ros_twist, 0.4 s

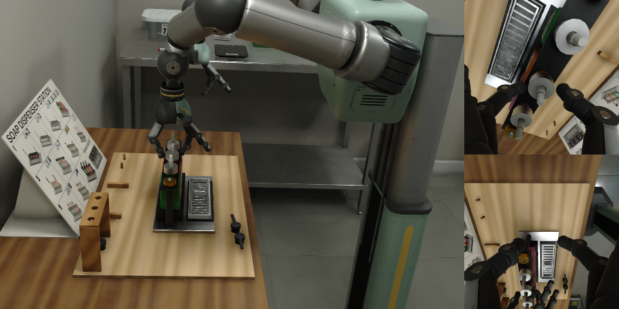R 461 -241 252, 0 0 -100, -100 -8 0, 42, tips 0 -31 145, 23 101 131, 0 29 146, -23 103 129. L 510 2 168, 0 0 -100, 92 39 0, 39, tips 0 29 145, 23 -93 137, 0 -28 146, -23 -92 137. Base. Camera 453 1257 764, -7 -90 -43, -100 5 6

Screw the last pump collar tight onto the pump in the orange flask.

right_twist: {linear: {x: 0.000, y: 0.000, z: 0.000}, angular: {x: 0.00, y: 0.00, z: 0.00}}
right_gripper: {position: 0.042}
right_thumb: {thumb_x: 0.000, thumb_y: 0.000, thumb_z: 0.000}
right_index: {index_x: 0.000, index_y: 0.000, index_z: 0.000}
right_middle: {middle_x: 0.000, middle_y: 0.000, middle_z: 0.000}
right_ring: {ring_x: 0.000, ring_y: 0.000, ring_z: 0.000}
left_twist: {linear: {x: -0.001, y: 0.001, z: -0.005}, angular: {x: 0.00, y: 0.00, z: 0.77}}
left_gripper: {position: 0.016}
left_thumb: {thumb_x: 0.000, thumb_y: -0.006, thumb_z: -0.003}
left_index: {index_x: 0.000, index_y: 0.006, index_z: 0.004}
left_middle: {middle_x: 0.000, middle_y: 0.014, middle_z: -0.004}
left_ring: {ring_x: 0.000, ring_y: 0.005, ring_z: 0.004}
cmd_vel: {linear: {x: 0.000, y: 0.000}, angular: {z: 0.000}}
